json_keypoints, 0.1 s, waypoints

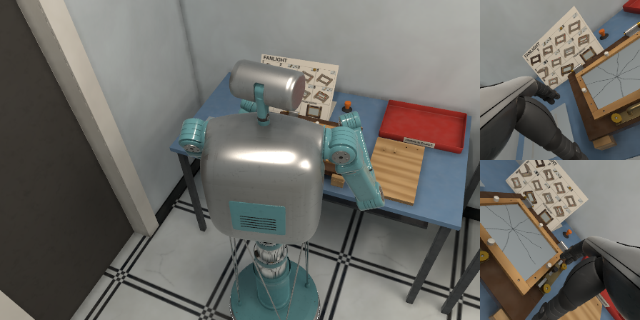R 372 -260 233, 0 0 -100, 100 0 0, 96, tips 15 -12 123, 21 106 124, 4 106 125. L 398 81 271, 0 0 -100, -100 0 0, 96, tips 15 12 123, 21 -106 124, 4 -106 125. Base. Camera -875 -186 1401, 67 20 -72, 20 -98 -9
{"right": {"points": [371.2, -259.7, 352.6, 313.7, -259.6, 232.4, 429.7, -259.6, 232.8], "thumb": [15.0, -11.9, 123.1], "index": [21.2, 105.6, 124.3], "middle": [4.0, 106.2, 125.3]}, "left": {"points": [397.5, 80.9, 390.6, 340.0, 81.0, 270.4, 456.0, 81.0, 270.9], "thumb": [15.2, 12.0, 123.1], "index": [21.2, -105.7, 124.2], "middle": [4.1, -106.2, 125.3]}, "base": [0.0, 0.0, 0.000]}

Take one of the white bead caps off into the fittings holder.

{"right": {"points": [375.0, -258.8, 351.4, 317.0, -258.9, 231.4, 433.0, -258.8, 231.4]}, "left": {"points": [401.5, 81.9, 389.1, 343.5, 81.9, 269.1, 459.5, 81.9, 269.1]}, "base": [14.4, 4.8, -0.034]}
